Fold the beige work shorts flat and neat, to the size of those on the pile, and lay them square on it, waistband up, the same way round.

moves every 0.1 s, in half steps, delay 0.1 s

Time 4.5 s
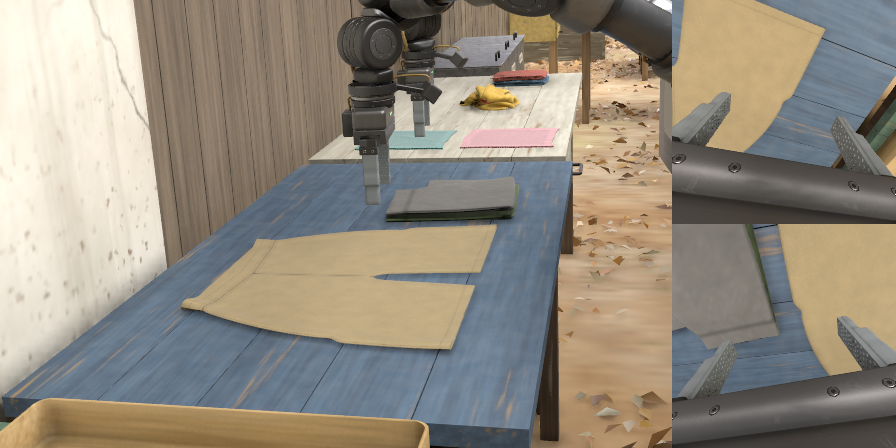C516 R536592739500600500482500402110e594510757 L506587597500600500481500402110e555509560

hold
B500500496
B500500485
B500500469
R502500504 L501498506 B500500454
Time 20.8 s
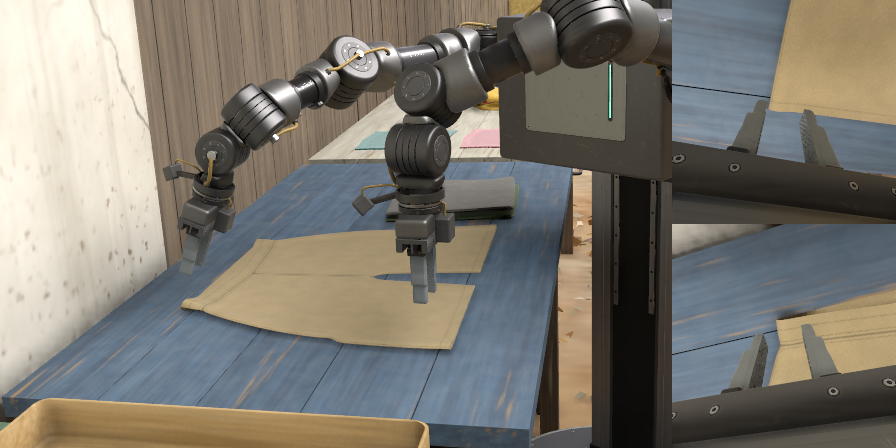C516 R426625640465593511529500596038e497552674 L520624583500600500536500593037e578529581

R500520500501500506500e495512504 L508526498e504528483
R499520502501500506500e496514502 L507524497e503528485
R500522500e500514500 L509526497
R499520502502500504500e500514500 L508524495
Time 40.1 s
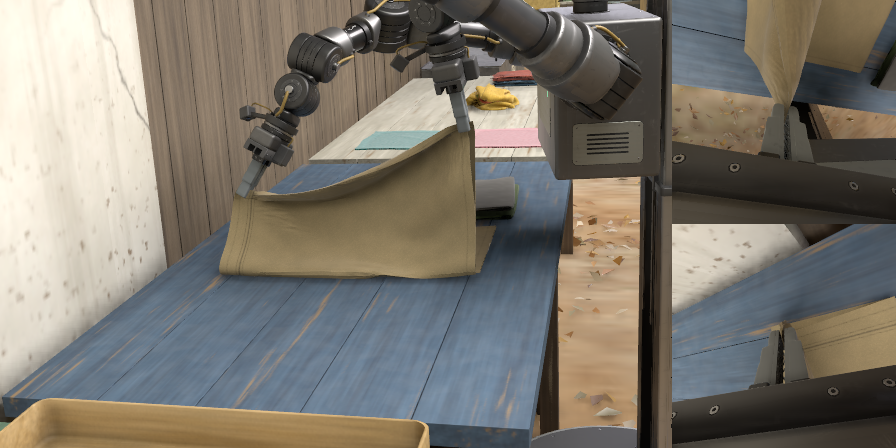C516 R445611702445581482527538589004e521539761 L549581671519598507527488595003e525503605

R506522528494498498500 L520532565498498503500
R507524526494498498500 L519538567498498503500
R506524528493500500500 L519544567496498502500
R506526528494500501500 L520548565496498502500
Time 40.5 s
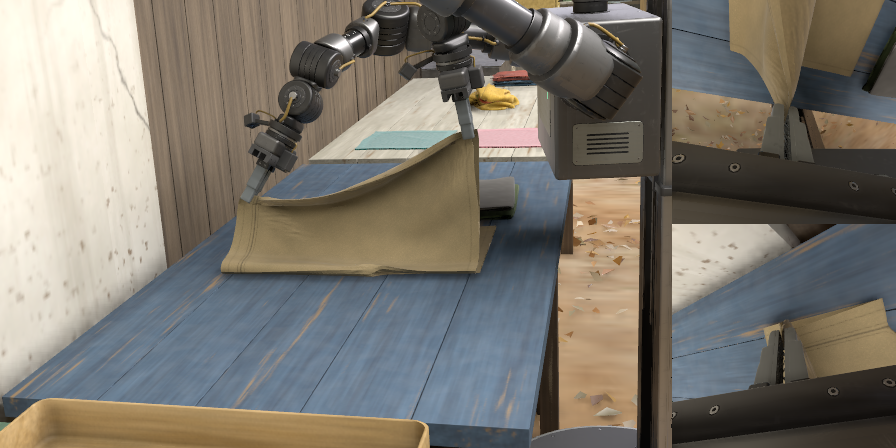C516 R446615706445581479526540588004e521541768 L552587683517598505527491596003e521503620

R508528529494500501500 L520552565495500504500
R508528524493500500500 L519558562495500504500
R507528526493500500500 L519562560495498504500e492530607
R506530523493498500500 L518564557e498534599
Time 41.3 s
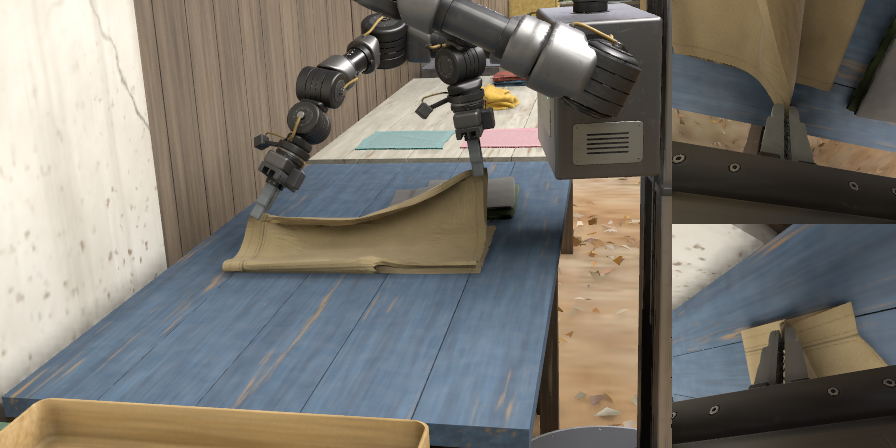C516 R448627716445579471525548584004e521550783 L559611707512599498525499597003e517516663

R505526515493500500500 L512562536495498504500
R502522511493498500500 L511558531
R502522511494498501500 L509554527498500503500
R502520508494500501500 L507550522498500503500
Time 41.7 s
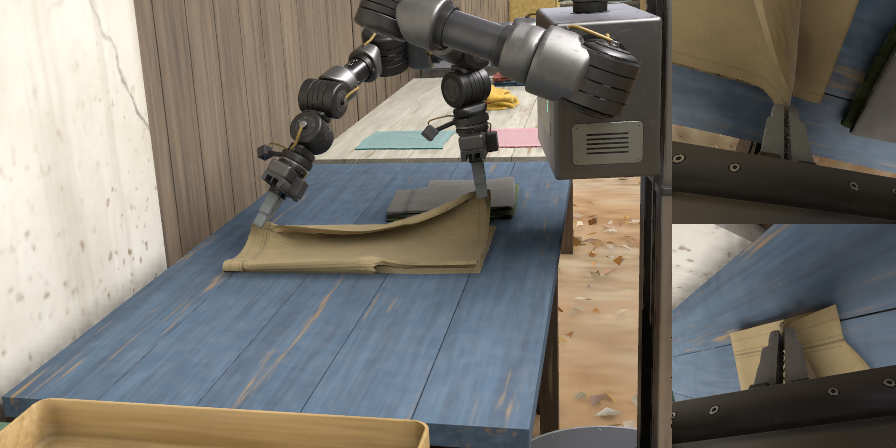C516 R449632720445577468525552582004e522555788 L562624715511599495524503597003e519526677

R503518507496500500500 L507544519495498504500
R503514507496500500500 L506538516
R501512506496500500500 L504534512498500503500
R501510503496500500500 L502528508498500503500
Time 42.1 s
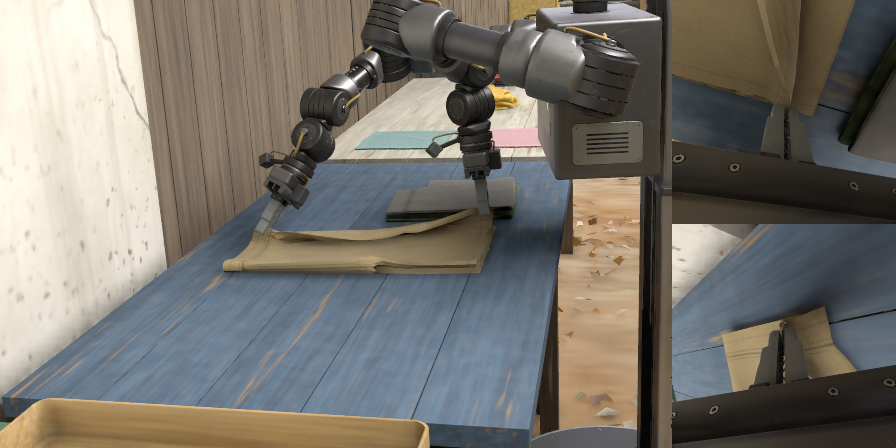C516 R450636721445576465525554580004e523558791 L563634719509599492523506597003e521534685

R502508501496498500500 L503524507e504532517
R501506503 L501518506497498501500e496540507
R501506503497500501500e502500504 L501514503497498501500e493546503
R500504500497500501500 L499508502498500503500e495538504
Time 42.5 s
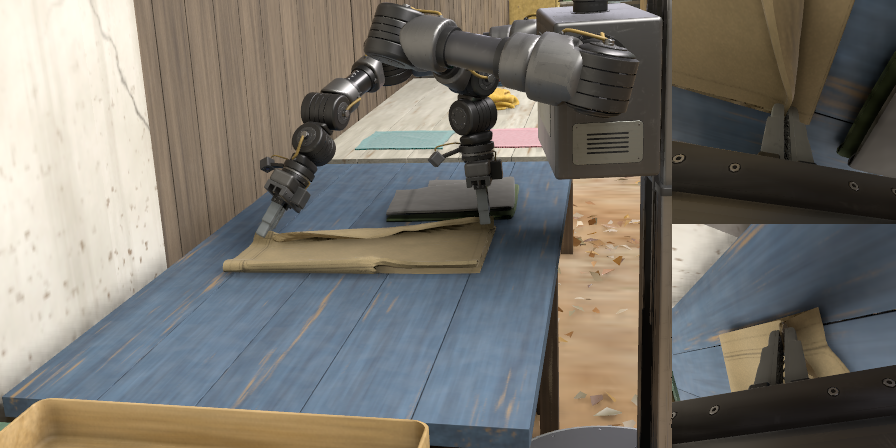C516 R450637722446575463524557579004e524560793 L564639720507599490523508597003e522540689

R500500500497500501500 L500506500e496530502
L502504501499500502500
R500500500
L498500499
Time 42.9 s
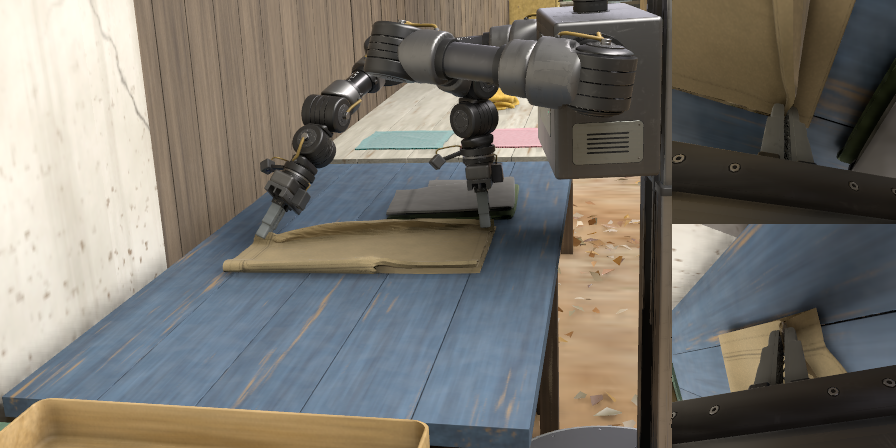C516 R450638722445574462524558578004e524560793 L564640721506599489522509597003e521546689

hold
hold
hold
hold
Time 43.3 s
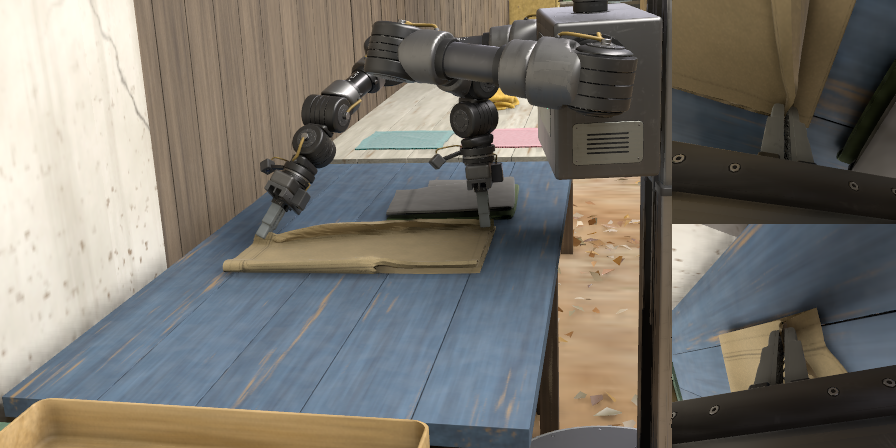C516 R450638722445574462524558578004e524560793 L564640721506599489522509597003e521546689

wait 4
R502500504503500499510 L501502506500500500511e499518502
R502502508508500498520 L502502511500500500521e493532500
R503502509517500496500 L504502512504500498500e495522497
R503504509523500494525 L502500511508500498526e495502492
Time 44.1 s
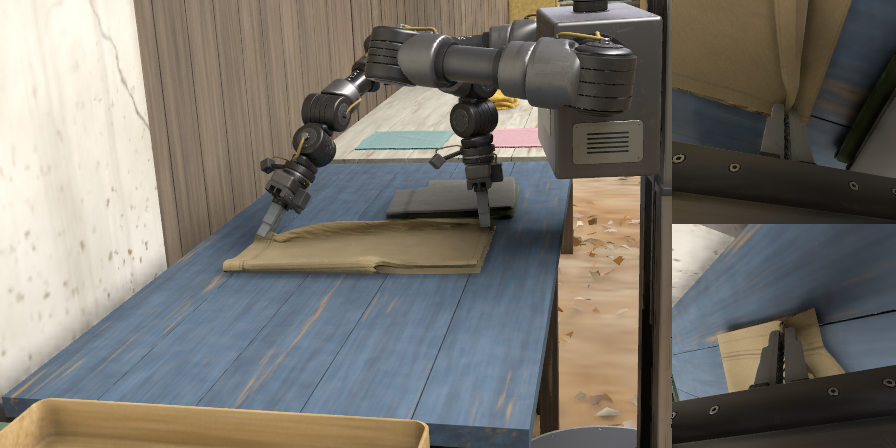C516 R450638723446576464524556579009e524559792 L564640722506599489522509597008e520549689

R503504509530500491500 L502500511510500499500e494496491
R503502514533500490510 L504498512509500497509
R505500515532500492500 L503498514509500497500
R505502518532500492508 L503498514509500497509
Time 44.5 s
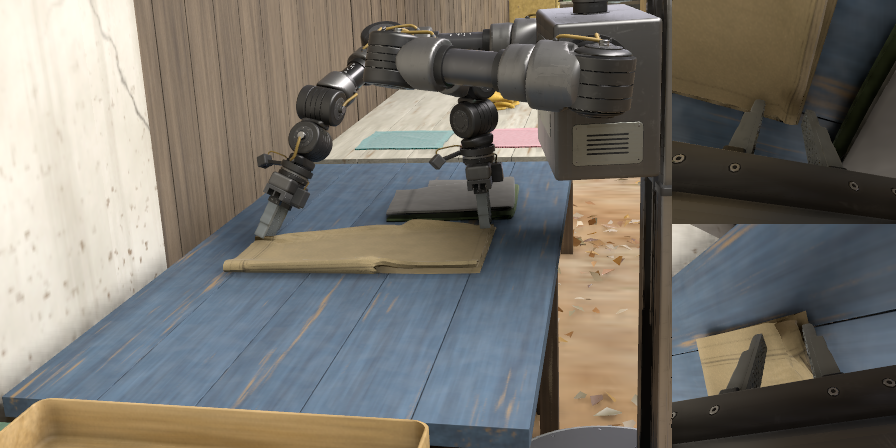C516 R451639725450584478527538588044e521554783 L565640724508600495522503597043e519550688

R503500514532500492500 L503498514511500498500
R504498512527500491500 L504498512508500498500
R503498507517500496500 L503498507506500499500
hold
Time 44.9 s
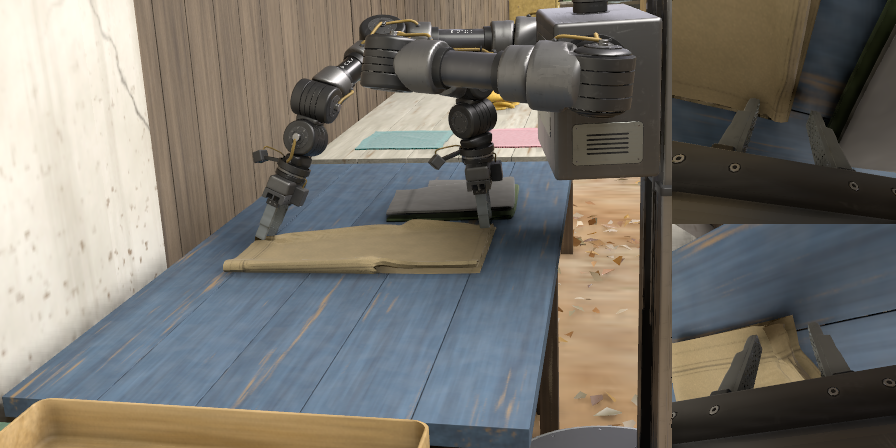C516 R452639728456590496528518594052e520550772 L565640727510600502522496597052e518551686

hold
hold
hold
hold
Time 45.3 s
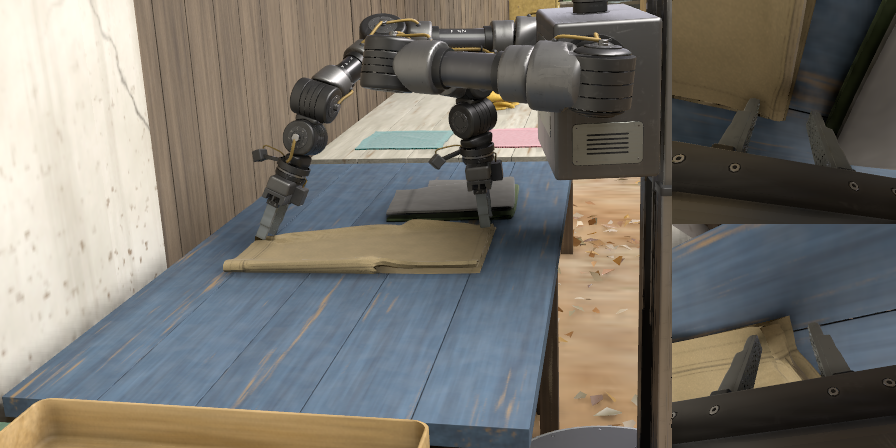C516 R452639729456590499528515595052e520550770 L565640727510599502522495597052e518551685

R502502504505500496500 L501502503503500499493
R503504509510500492500 L501504506504500498487
R506502513513500492500 L501504506506500499500
R506502513510500492500 L500502504508500498485
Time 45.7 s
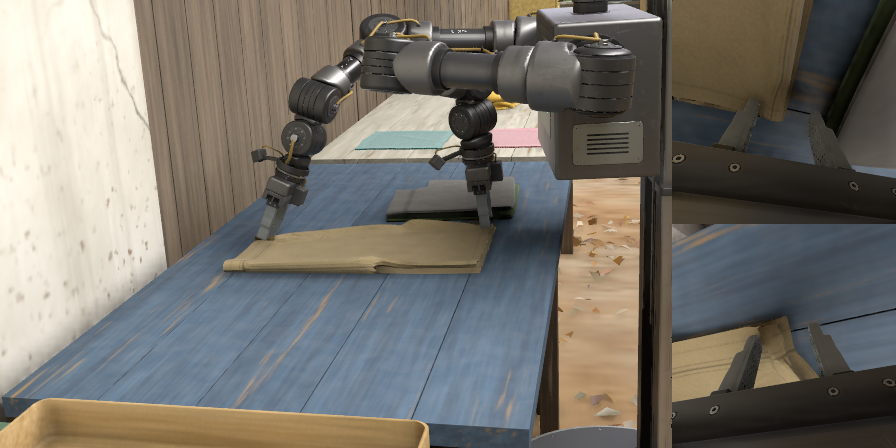C516 R452639730458591502529511595052e520550768 L565640728511599504522494597047e517552685

R505500518509500494500 L500500507510500499500
R506498520507500493500 L501498510511500498494
R507498519507500493500 L502498511509500497500
R507498519504500493500 L502498508509500497496
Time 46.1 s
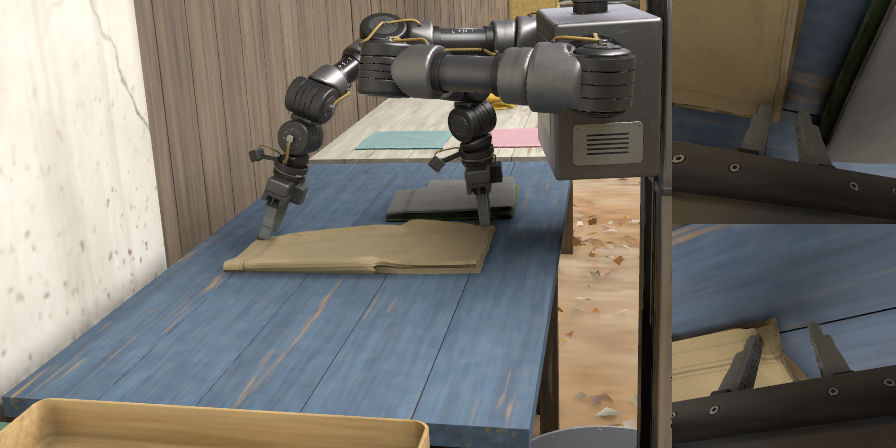C516 R453639733463592508529504596052e520549766 L565640729512599510522487597026e516553682

R507498519 L502496508508500498500
R506496520501500498500 L502494511506500499500
R506492520 L502488511
R507486519 L502480508
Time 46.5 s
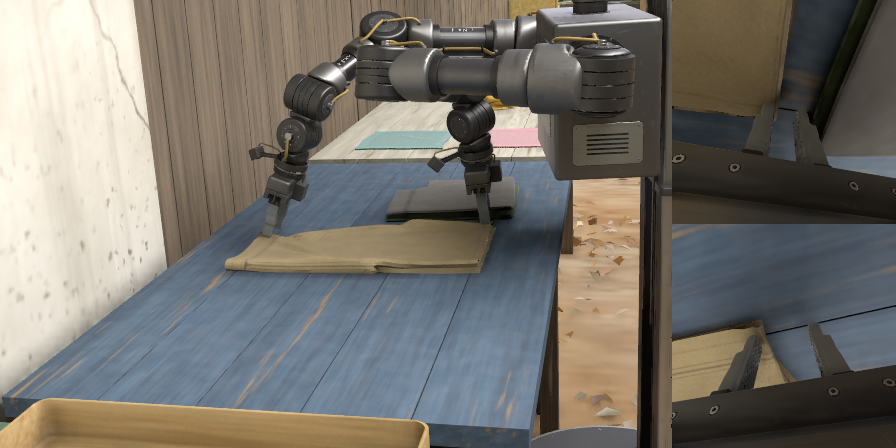C516 R454639737466593510529501596052e520548767 L566639731513598516522482596022e515554680

R506476513 L501472503
R506466509 L502466501497500501500
R507460507 L499464497493500503500
R508460505 L499466497492500502500
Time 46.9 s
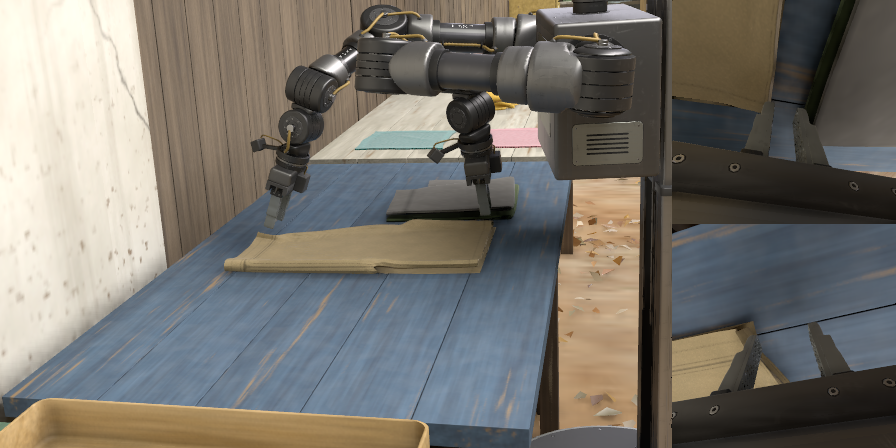C516 R456634740466593510529501596052e520545771 L566634732513598515522482596022e515550681

R508472503 L501480498494500501500
L501492498497500501500
hold
hold
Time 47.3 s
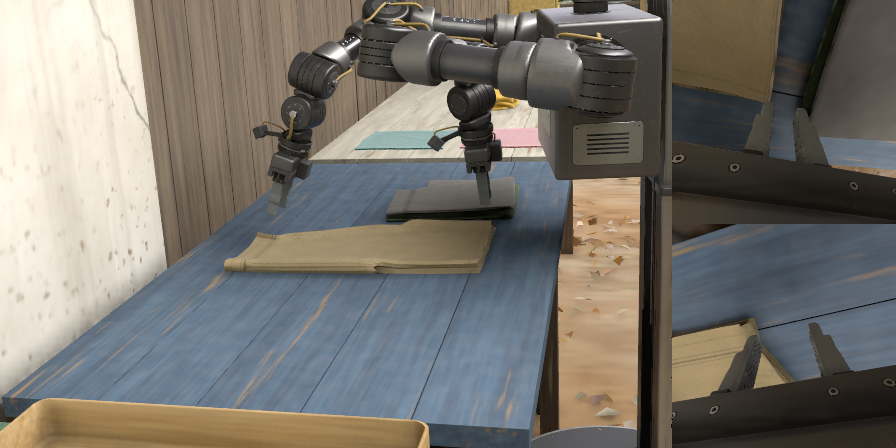C516 R457629740466593510529501596052e521540773 L566630732512599511522486597022e517545682

hold
R510496499498506499500 L491494492498494499500
R519490496494514498500 L480490482497486501503
R525486495492518497500 L471488474497482501500
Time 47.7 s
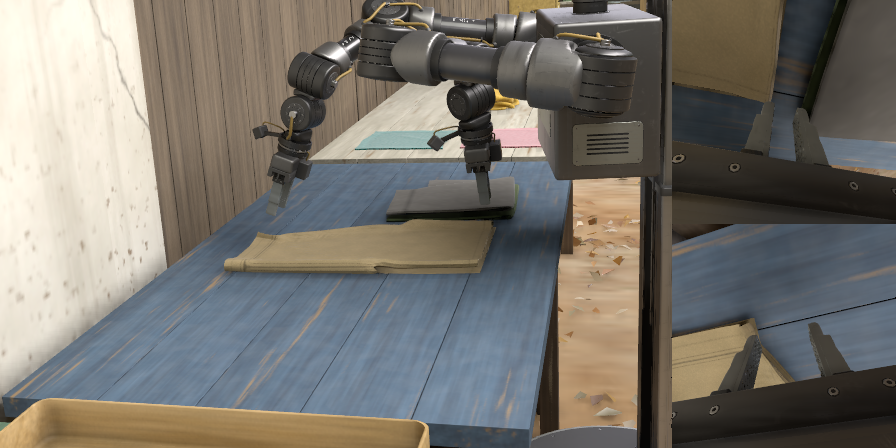C516 R458629740466594510530501595052e521540773 L566629731512599511521487597022e516545682

R529486492492520497500e503486509 L471488472496480500505
R532488495492522497500e503486509 L467486469496478500500
R535486494491524496500 L464486467496476500500
R539486495489526495500 L462486463496474500500e488468456
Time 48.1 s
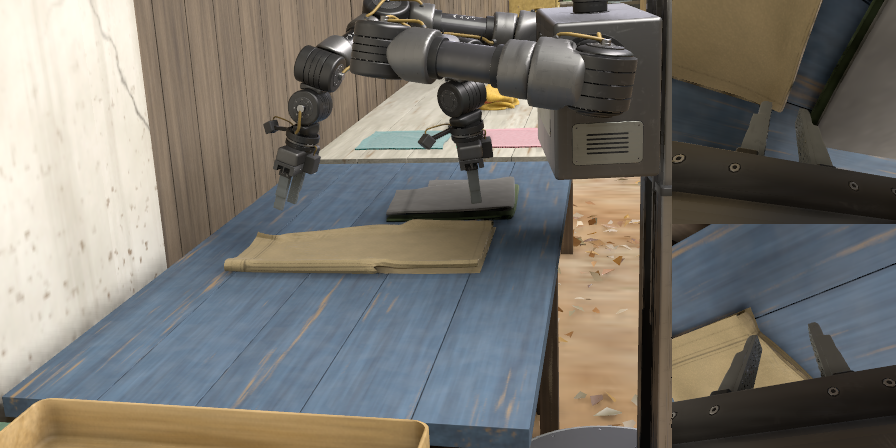C516 R463626739469595509543506590052e522538775 L559627726511599510507489599027e513543675

R540486493489528495500 L460486462496472500504e490454453
R543488492490530493500 L457486460496470500500e491464451
R545488493490532493500e506484509 L456486457494468498503e487478446
R546488492490532493500e507474507 L451486454494466498500
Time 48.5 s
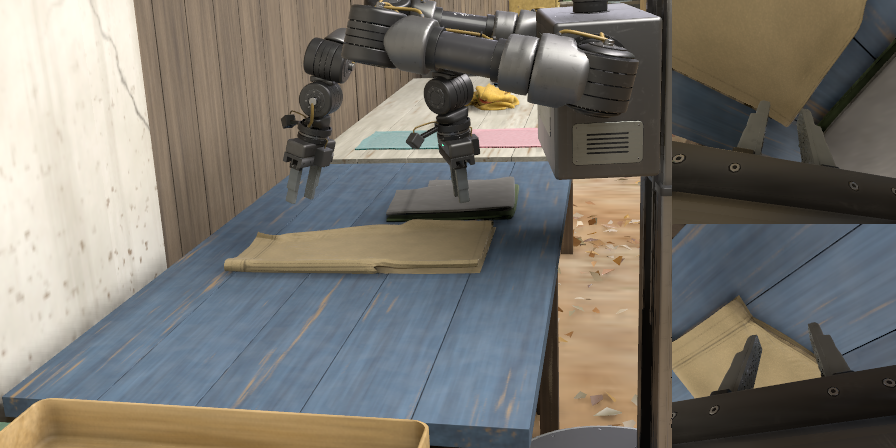C516 R471623738473596507560511579052e523536779 L551624718509599509487492599031e510536666

R549488491490534493500e508470505 L449486453494466501500
R551488490490534493500e507476507 L449488453494466501500
R551488490490536493500e507480507 L449488453494466501505
R550488492490536493500e506484509 L448488452494464501500
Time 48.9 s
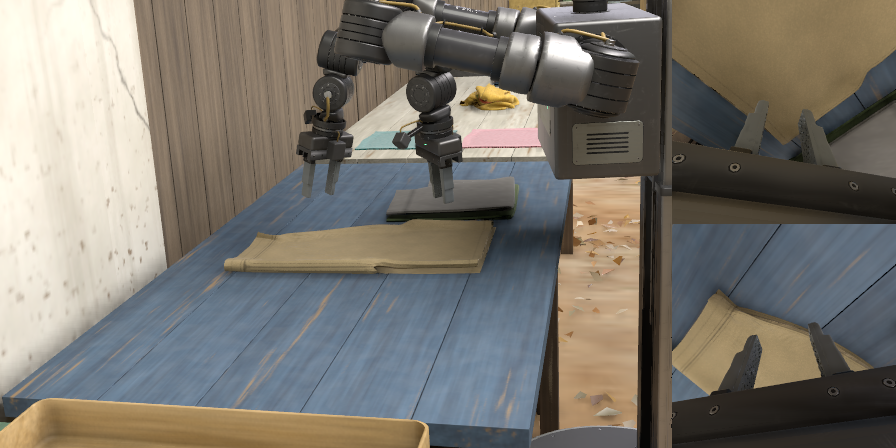C516 R481621736479598506578513562052e524531781 L541621709507599507464496593034e508533654

R550490492491536492500e507482507 L448490452494464501503
R550492492491536492500e507486507 L448492452494464501500e502474446
R550492492493538493500e507484504 L448492452494464501500e508466448
R550492492493536493500e506488506 L449490453494464501500e505476451
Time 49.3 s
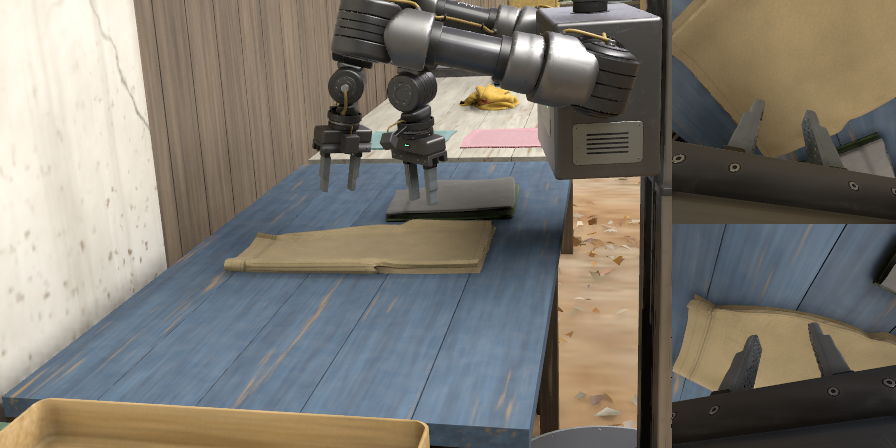C516 R491619734484599504591513539052e526528782 L530619699505600505442499581042e507530642

R550492492493534493500e505486503 L451492454497466501505e503492447
R549494491494534491500e506486506 L451494454496468502500
R546496492495534492503e502494504 L453496455496468502500
R543498492495532492500 L456496457496468502500
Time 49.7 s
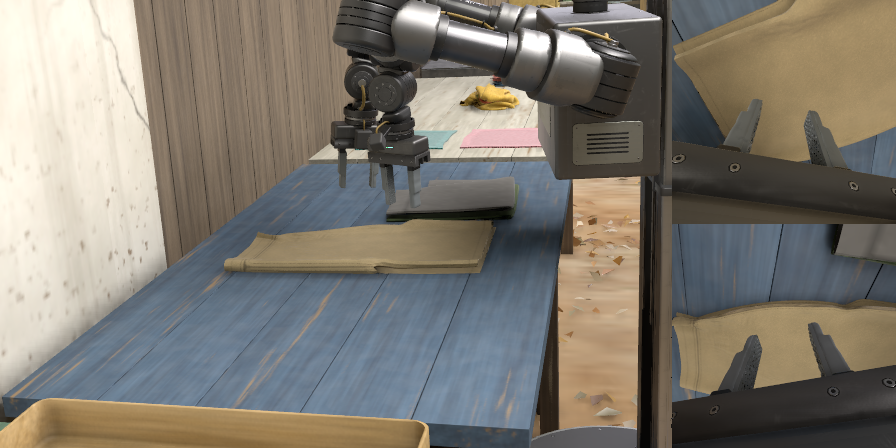C516 R502617732490599503599509514052e527525783 L519618690503600503424501565047e508527631

R542498494495530492500 L457496460496470502504
R540498493497528493500 L460498462496472502500
R538500493497526493500 L462500466499474502500
R535500494497526493500 L466500468499476502500e508490477
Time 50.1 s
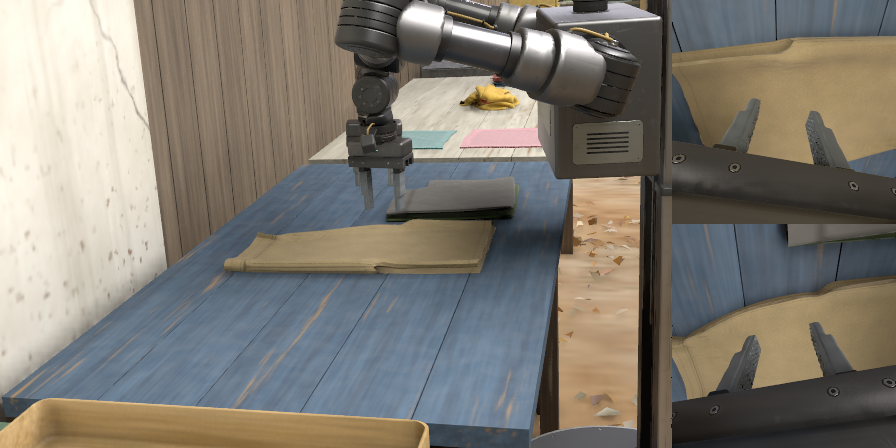C516 R510617731495600501600505493055e527525785 L511617682502600501412501547051e508527624

R532500495499524494500 L469500470499480502503e511480483
R528502497499520494500e501496498 L473500475496482502500e509482489
R524502496498516496500e504490498 L476502478499484502500e505494489
R514502497 L485502486499490502500e501500491
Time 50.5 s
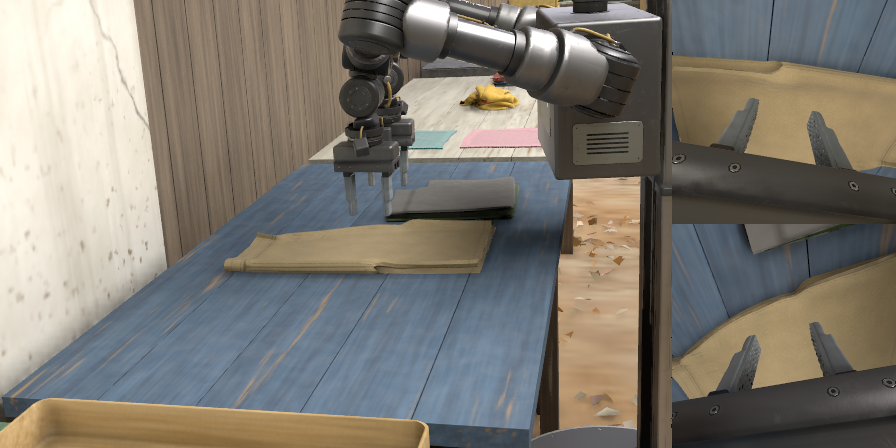C516 R517617729499600501597501476055e527526785 L504617676501600500406500533054e510524619

R506500499500504500500
hold
L501500503500500500500
hold
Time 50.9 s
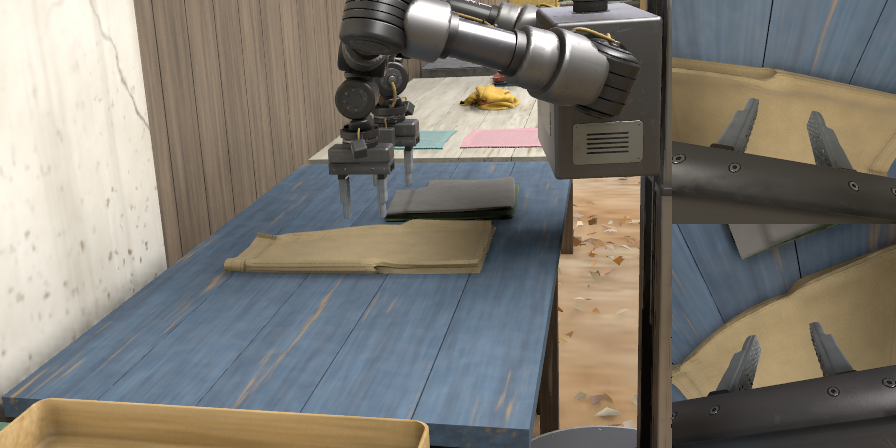C516 R518617729500600500596500471055e527525785 L502618674500600500404500528054e510524618

R500506500 L500506500
R498516499 L499516502
R497526498 L501524503
R497528498 L501528506
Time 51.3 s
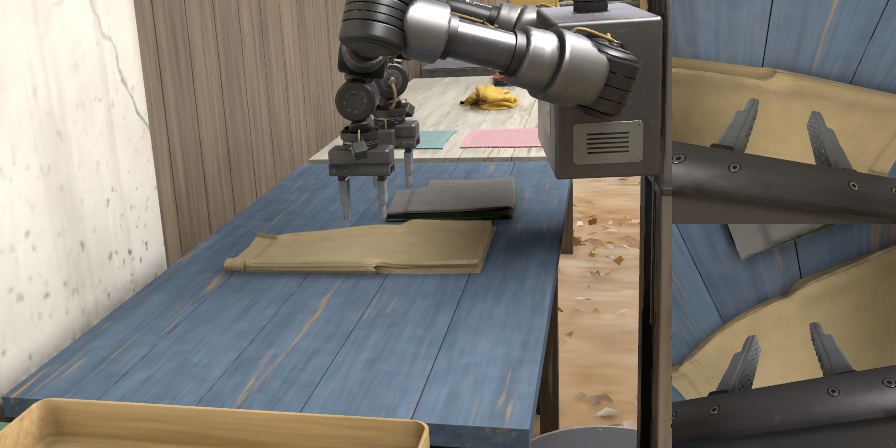C516 R519619729500600500596500472055e527526785 L502619674500600500404500528054e509526618

R498530496500498500500 L500528504
R499528497 L501528503500498500500
R498528499 L502528501
R498528499 L501528503
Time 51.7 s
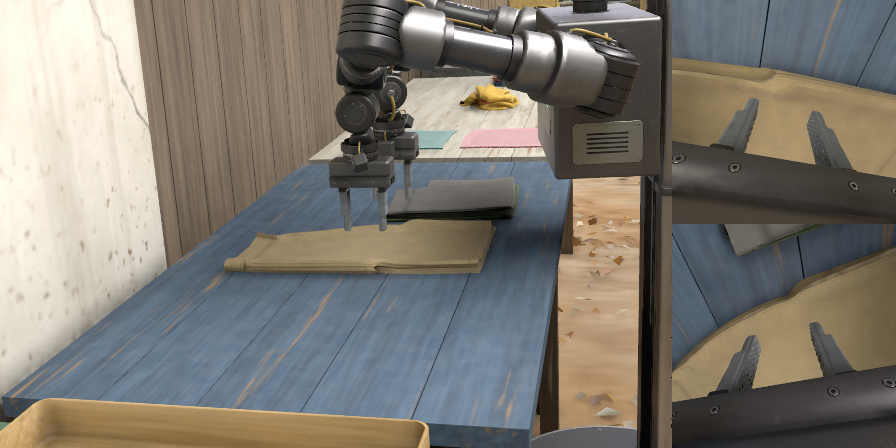C516 R518625729500600500596500472055e525530784 L502625675500600500404500528054e508530620

R497528498 L500528504
R497528498 L500528504
R498528499 L500528504
R498526499 L502528504
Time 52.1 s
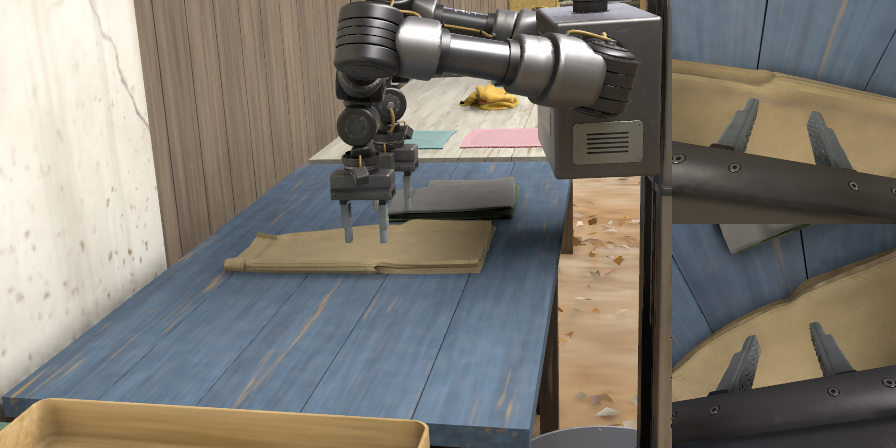C516 R517630728500600500596500472055e524535783 L502630676500600500404500528054e506534621

R499526497 L501526503
R498526496 L501528503
R497526498 L501526503
R498524499 L499522502e497510508
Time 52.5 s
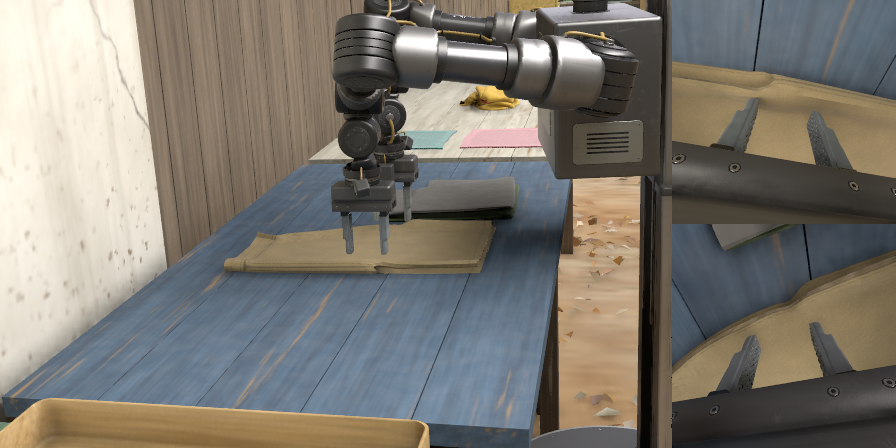C516 R517636728500600500596500472055e523539782 L502636677500600500404500528054e505539622

R500520500e498508496 L500518500
R502516501 L502516501
R500512500 L503514499
R500512500 L500512500
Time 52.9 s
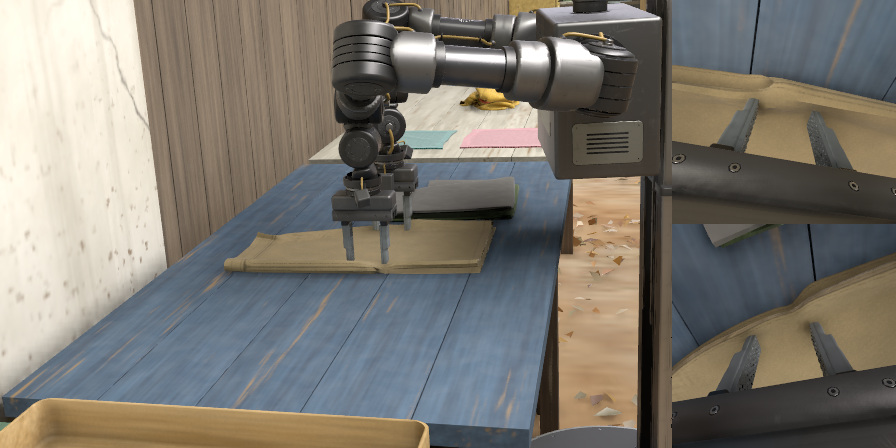C516 R517640728500600500596500472055e522542781 L502641677500600500404500528054e504542624

R500510500 L498510499
R500508500 L500508500
R500506500500498500497 L500506500
R500506500
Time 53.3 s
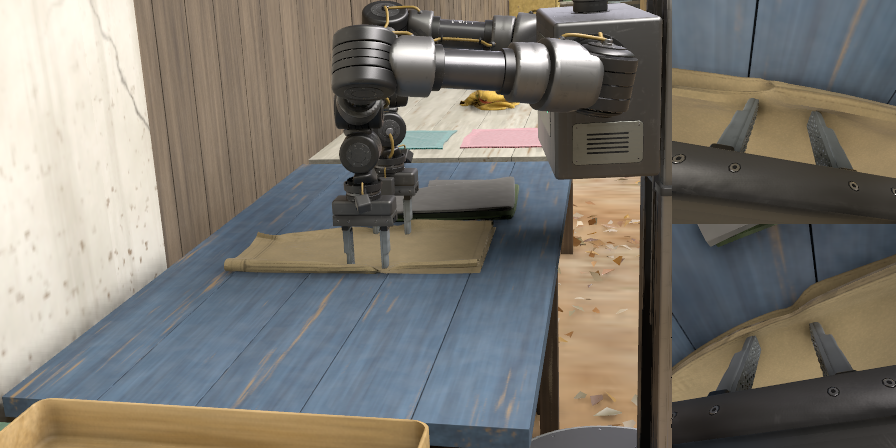C516 R517642728500600500596500472055e522544781 L502642677500600500404500527054e504543624

L500506500
hold
hold
R499504502
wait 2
R500504500500500500495 L500504500500500500492
hold
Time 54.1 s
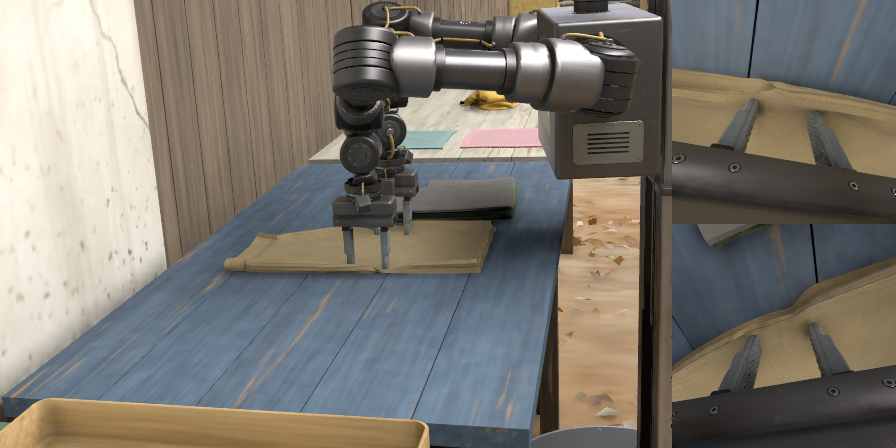C516 R517642728500600500596500473052e522544781 L502642677500600500404500527054e504543624

hold
hold
R499504502500500500493 L500504500500500500494
hold
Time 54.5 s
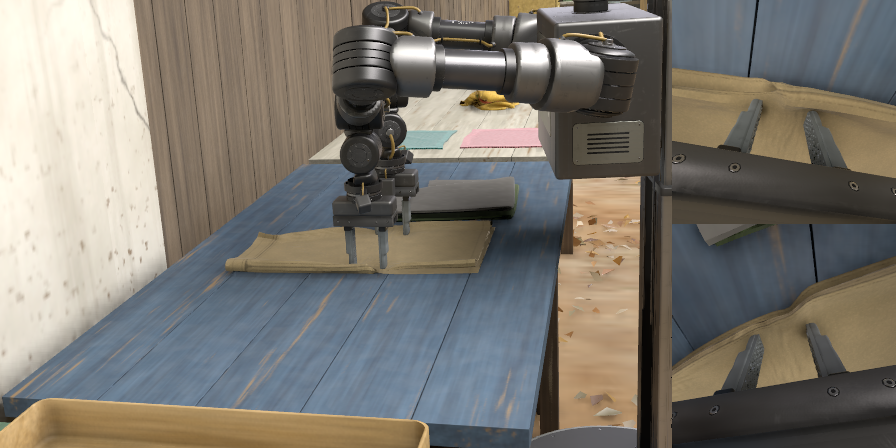C516 R517642728500600500596500473047e522544781 L502642677500600500404500527046e504543624

hold
hold
R499504502501500498494 L500504500500500500493
hold
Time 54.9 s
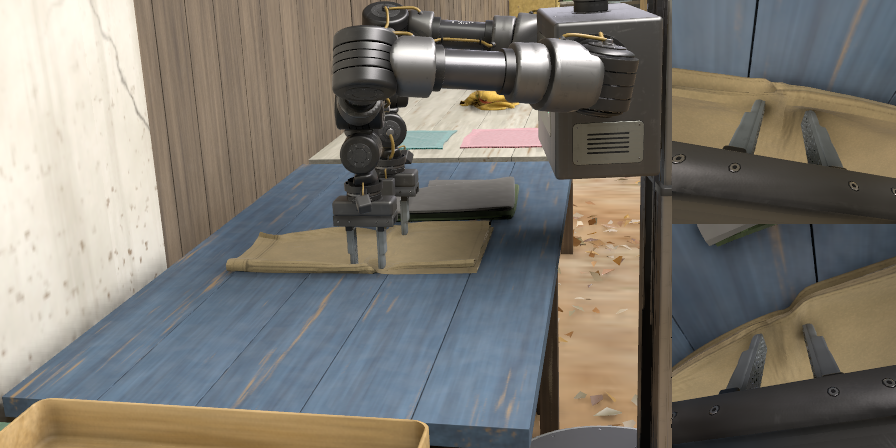C516 R517642728500600500596500473036e522544781 L502642677500600500404500527035e504543624

hold
hold
R500504500500502500493 L500504500498500499494
hold
R500504500500500500500
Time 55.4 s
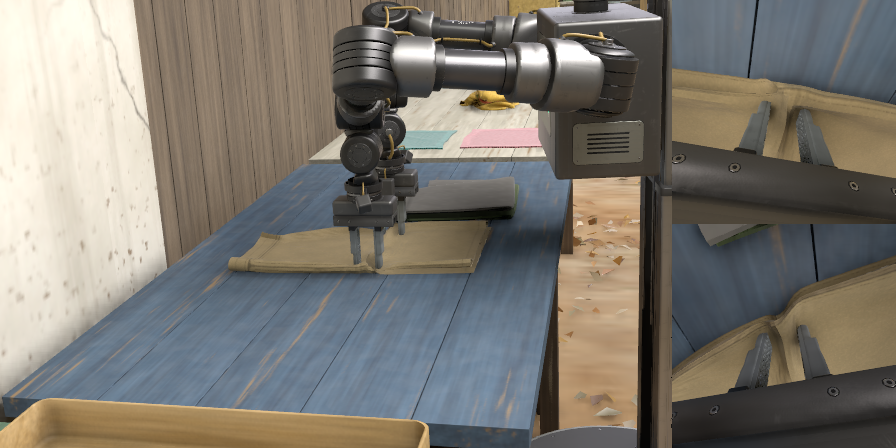C516 R517642728500600500596500473029e522544781 L502642677500600500404500527029e504543624

hold
R500504500500500500494 L501506498501500498493
hold
hold
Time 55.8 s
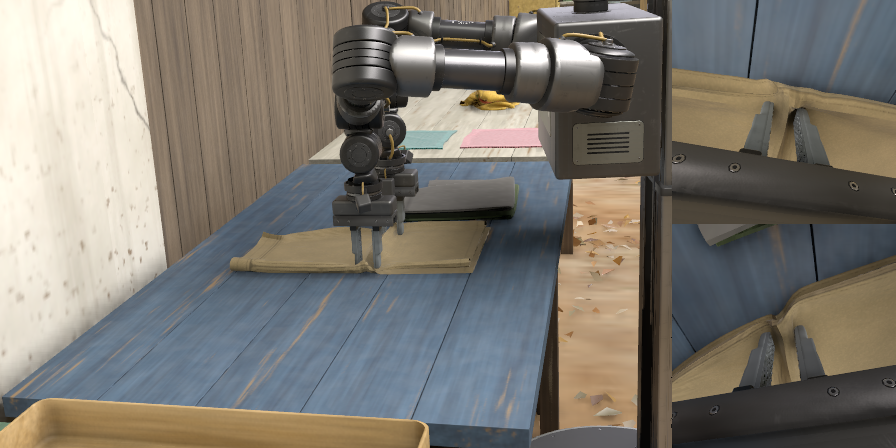C516 R517642728500600500596500473023e522544781 L502642677500600500404500527023e504543624

L501506498500500500500
R500504500500500500493 L501506498500500500493
hold
hold
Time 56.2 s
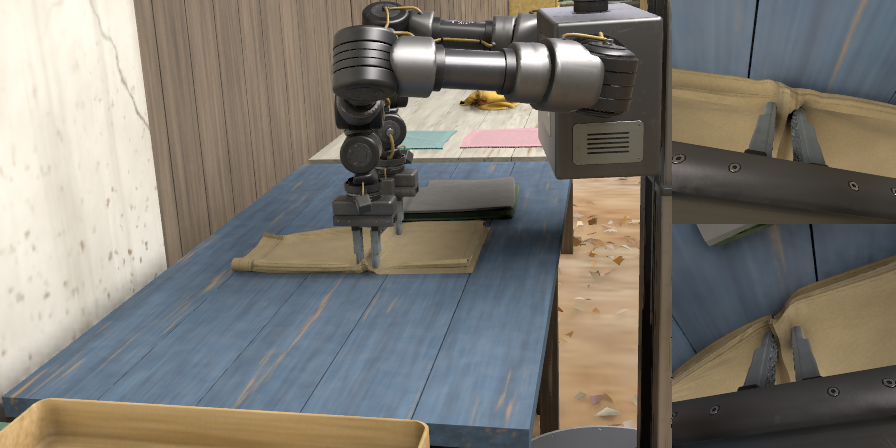C516 R517642728499600500596501473017e522544781 L502642677500600500404500527017e504543624

hold
R499504502501500498494 L501506498498500499493
hold
hold
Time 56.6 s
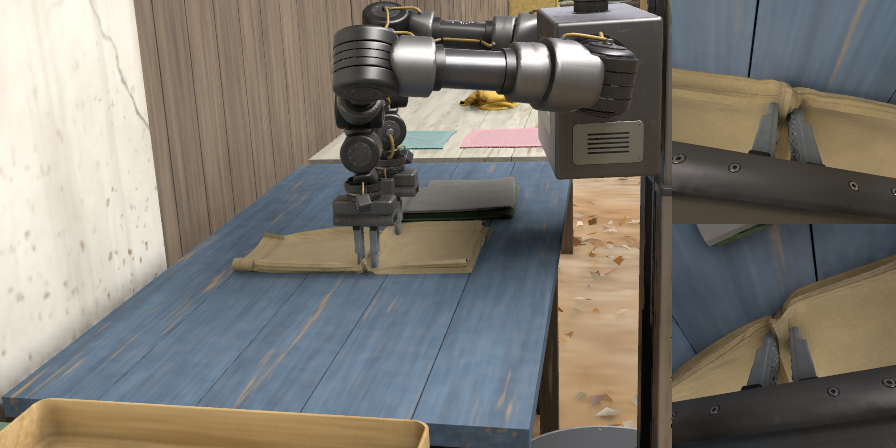C516 R517642728500600500596500473013e522544781 L502642677500600500404500527014e504543624

R500504500
R500504500500500500493 L499506497500500500493
R500504500500500500493 L499506497500500500493
R500504500500500500494 L499508497498500499495
R500504500500500500494 L501508498498500499495
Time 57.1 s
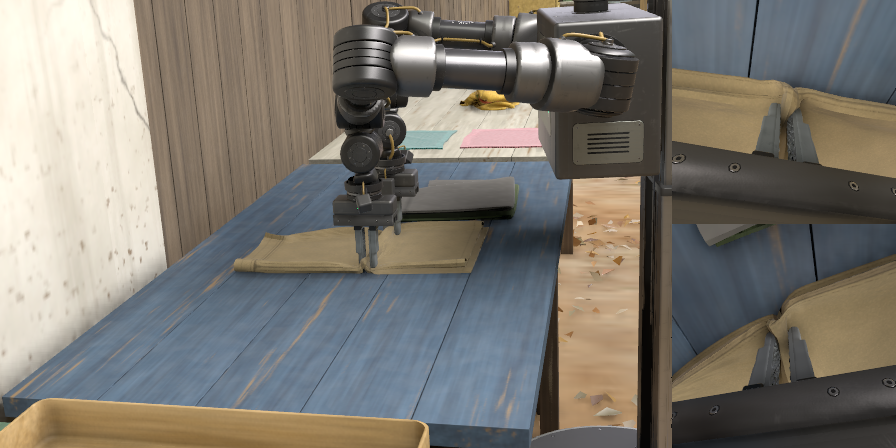C516 R517642728500600500596500473011e522544780 L502642677499600500404499527009e504543624

R499504502500500500494
hold
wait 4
R500494500 L499498497
R500484500 L499488497
